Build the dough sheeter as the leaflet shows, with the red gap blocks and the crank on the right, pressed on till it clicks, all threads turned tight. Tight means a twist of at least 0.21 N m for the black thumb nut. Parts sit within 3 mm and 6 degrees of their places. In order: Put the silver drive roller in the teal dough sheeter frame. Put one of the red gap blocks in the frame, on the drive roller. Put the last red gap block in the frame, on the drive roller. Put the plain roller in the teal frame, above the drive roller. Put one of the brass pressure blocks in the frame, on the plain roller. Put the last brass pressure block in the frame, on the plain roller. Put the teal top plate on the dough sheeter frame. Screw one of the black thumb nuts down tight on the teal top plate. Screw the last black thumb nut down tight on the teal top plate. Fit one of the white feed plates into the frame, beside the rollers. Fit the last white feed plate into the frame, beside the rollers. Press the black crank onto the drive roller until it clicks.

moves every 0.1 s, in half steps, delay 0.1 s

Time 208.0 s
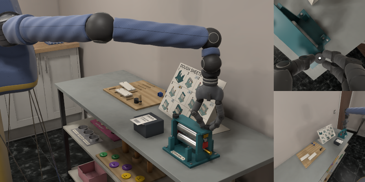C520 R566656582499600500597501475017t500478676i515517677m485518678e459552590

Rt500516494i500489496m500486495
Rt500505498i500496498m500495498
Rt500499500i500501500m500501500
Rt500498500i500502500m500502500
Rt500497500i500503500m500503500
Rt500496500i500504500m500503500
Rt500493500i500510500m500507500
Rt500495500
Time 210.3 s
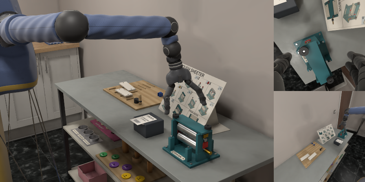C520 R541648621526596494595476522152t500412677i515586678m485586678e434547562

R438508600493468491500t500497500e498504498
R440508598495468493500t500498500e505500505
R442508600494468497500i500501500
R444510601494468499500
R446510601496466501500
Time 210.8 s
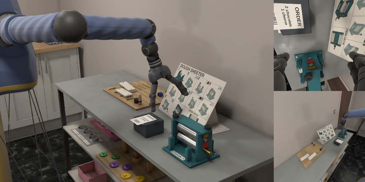C520 R526651648534594496582473550152t500409677i515590678m485590678e437546565

R446510599495466503500e532496531
R446510601495468503500e537490538
R448510601495468503500e540488545
R448510601495468503500e539492547
R450510602496468501500e541494551
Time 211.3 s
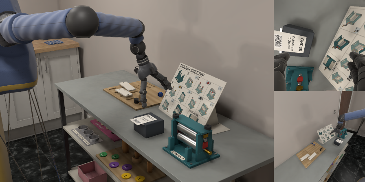C520 R514654671532595501566477572152t500409677i515590678m485590678e448543577

R450512602496466501500e542496555
R452512602496466501500e544502557
R452512604498468502500e543514559
R452512604498468502500
R454514602496468499500
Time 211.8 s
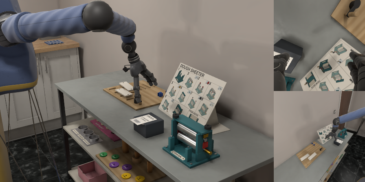C520 R500659702530595507538482591152t500409677i515590678m485590678e461543595

R456512604496468499500e543504575
R455514606498466502500e540502581
R458514605497466504500e538504585
R460514603495468505500e537506591
R462514605495468507500e534508594
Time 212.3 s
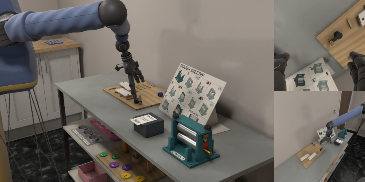C520 R490663727526596511512486598152t500409677i515590678m485590678e472542620

R461516607493466507500e531506598
R462516605493466509500e528512606
R464516606492468511500e524510607
R465518606492468511500e519512612
R467518606490468511500e515512616
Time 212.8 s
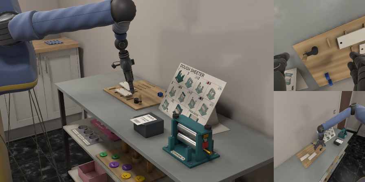C520 R481668755515598510483493598152t500409677i515590678m485590678e480543651

R467518606490468511500e510518621
R468522604490470511500e501502626
R470526603490470513500e494500629
R477524585493474509500e492510606
R483524558495482505500e493516574
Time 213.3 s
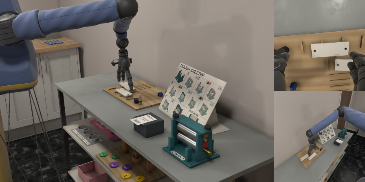C520 R473675783502600502456499590152t500409677i515590678m485590678e479545685

R489516531497490504500e496516542
R494504511
hold
hold
R498498502
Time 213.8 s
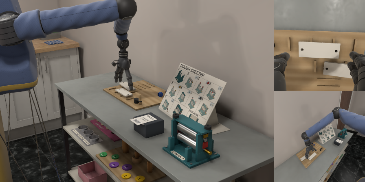C520 R471678788499600501450499587152t500409677i515590678m485590678e479546690

hold
hold
R500500502
hold
hold
hold
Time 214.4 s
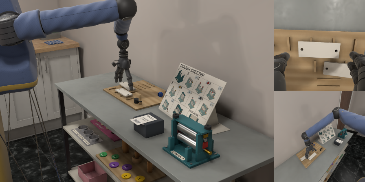C520 R471678788499600501450499587152t500409677i515590678m485590678e479546690

R496516499
R496536499498498498500
R496544499
R496538501
R498532500
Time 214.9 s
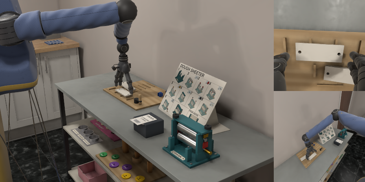C520 R471687788500600500449500586152t500409677i515590678m485590678e479552692

R496526499
R496516501
hold
hold
Rt500504500i500495500m500496500
Rt500505500i500494500m500495500
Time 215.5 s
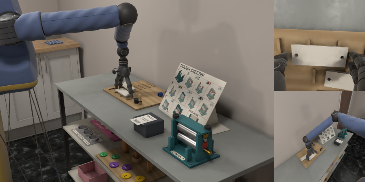C520 R471691788500600500449500586152t500410677i515589678m485589678e479555693

hold
Rt500504500i500495500m500496500
Rt500503500i500495500m500496500
Rt500503500i500495500m500496500
Rt500503500i500495500m500496500
Rt500498500i500500501m500496500
Rt500500501i500499500m500501500
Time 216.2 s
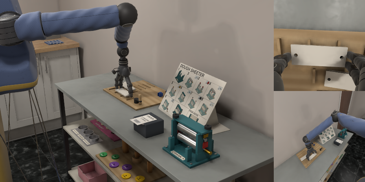C520 R471691788500600500449500586142t500415676i515579678m485580678e479555693

Rt500507502i500494501m500497501
Rt500516503i500488502m500492502
Rt500519504i500485503m500487503
Rt500517503m500487503
Rt500517503i500483503m500486503
Rm500487502
hold
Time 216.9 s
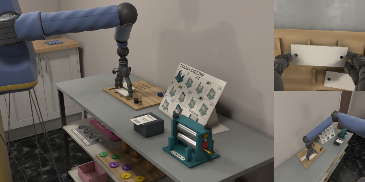C520 R471691788500600500449500586139t500417677i515578678m485579679e479555693

hold
R498480500
R501458494500500498500e500472488
R512436477505500497500e502456458
R525426455507500493500e505450426
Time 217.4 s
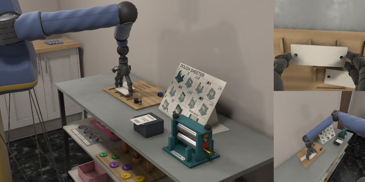C520 R472685787501600501449500586139t500417677i515578678m485578679e479549688

R537432433508500489500e504454406
R545444420508500487500e502462395
R548458412508500487500e497468388
R552464413508500485500
R550470413506500485500
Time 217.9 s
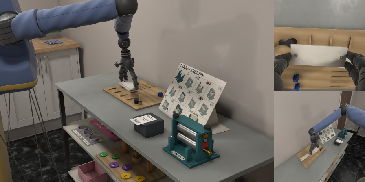C520 R483670767512599509449498586139t500417677i515578678m485578679e479538660

R550472411504500484500e488486395
R551478409502500484500e485490401
R552478411502500484500e481492402
R552480411500502486500e478496406
R550484409498502490500e477498413
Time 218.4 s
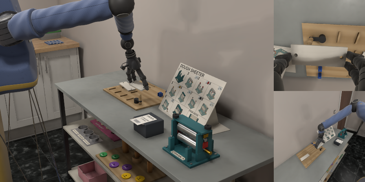C520 R500664741527596513449503586139t500417677i515578678m485578679e474535633

R552484409497500493500e474498417
R554484411495500495500e474498419
R552488409495502495500e474502429
R552488409495502495500e474500435
R552488409494500497500e473506437
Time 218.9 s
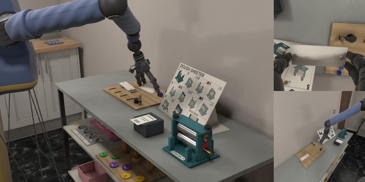C520 R513661718531595510450507586139t500417677i515578678m485578679e467534612

R552490411494500497500e473506439
R554492409494502497500e474526435
R552492409494502497500e474540433
R553494407492502497500
R552494409
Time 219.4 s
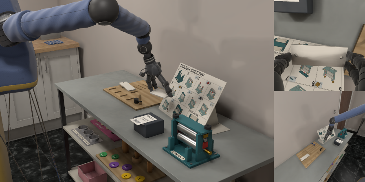C520 R528660693532594505450512586139t500417677i515578678m485578679e460539595

R552494411494500497500
R552496409494500497500e477506464
R552496409494502499500e481510469
R552498409494502501500e483536465
R552500409493500505500
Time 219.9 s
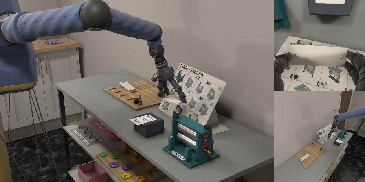C520 R543659668533594501451516586139t500417677i515578678m485578679e453543584

R553502407495500507500
R552500409496500512500
R552502409496502514500e508504511
R552504409498502516500e518502525
R554506409498500516500e525506534
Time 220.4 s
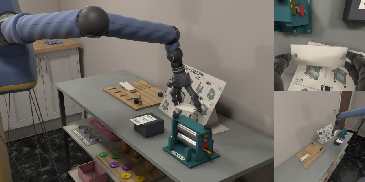C520 R557661643522597498449513585139t500417677i515578678m485578679e454545584

R553510407499500518500
R551516407499500520500
R546524414501500518500
R540528423502500516500
R525530443500500512500
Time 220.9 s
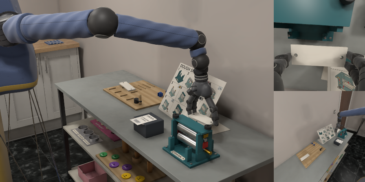C520 R572668616503600501447501585139t500417677i515578678m485578679e464551599

R511524469499500506500
R500514486
hold
hold
hold
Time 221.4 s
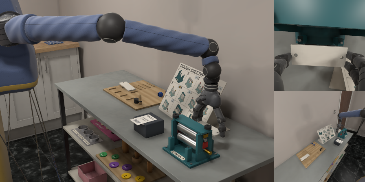C520 R574672611500600501447499585139t500417677i515578678m485578679e467555604

R481500495498502500500
R464504486496502499500
R456504481e479498462
R462500484e484496473
R475498492e495504491
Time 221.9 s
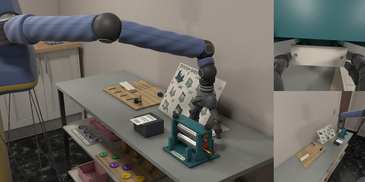C520 R568673608500600499448501585139t500417677i515578678m485578679e462553595

hold
hold
hold
hold
hold
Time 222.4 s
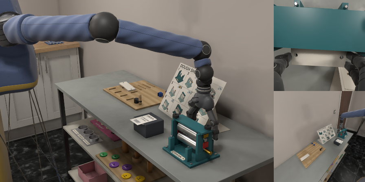C520 R566674608500600499448501585139t500417677i515578678m485578679e461553594

R494494499
R494492499
hold
hold
hold
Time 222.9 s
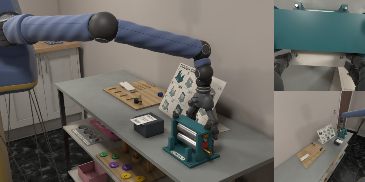C520 R565673607500600499448501585139t500417677i515578678m485578679e461552593

R498498502
R500500502
R500506502
R498510502
R496512501
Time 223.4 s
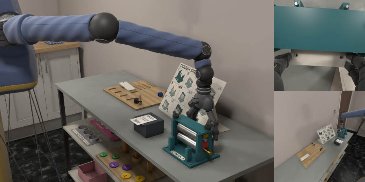C520 R566676607500600499448501585139t500417677i515578678m485578679e462554594

R495510503
hold
R498498502
hold
hold
Rt500513503i500488502m500491502
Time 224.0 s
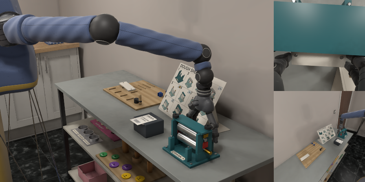C520 R566677607500600499448501585140t500416677i515578678m485579679e462555594

Rt500504501i500496501m500497501
Rt500499500i500501500m500501500
Rt500498500i500502500m500502500
Rt500497500i500503500m500503500
Rt500496500i500504500m500504500
Rt500495500i500507500m500507500
Rt500497500i500506500
Rt500499500
Rt500501500m500501500
R497494504
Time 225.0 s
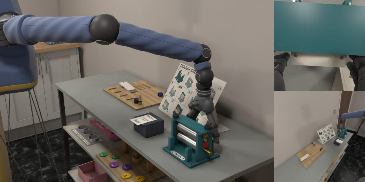C520 R566677607500600499448501585152t500410676i515588678m485588678e462555594

R503476507
R510452512t500501500m500499500
R510430524500496498500
R504418537499492496500
R486420554497482491500
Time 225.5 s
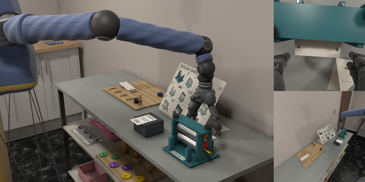C520 R568662614503600499444503583152t500411677i515588678m485587678e462548595

R465432571496472487500e473456467
R452450578496468485500e468462461
R448462577496466487500
R446474577496466487500
R445480579496466487500
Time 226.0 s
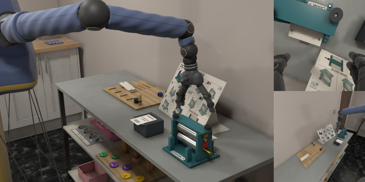C520 R558652632515599497425514564152t500411677i515588678m485587678e452538584

R441484578496464489500
R441484578496464489500e486490486
R441490578496466489500e490504486
R443492578494466489500e496522487
R443496578493464491500
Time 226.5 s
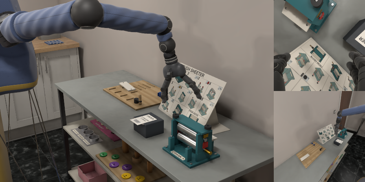C520 R542650654529596498410528533152t500411677i515588678m485587678e448538579

R443494580493464493500
R443496582493464493500
R444498585493464495500e513490520
R447500583492464499500
R446500585494464501500
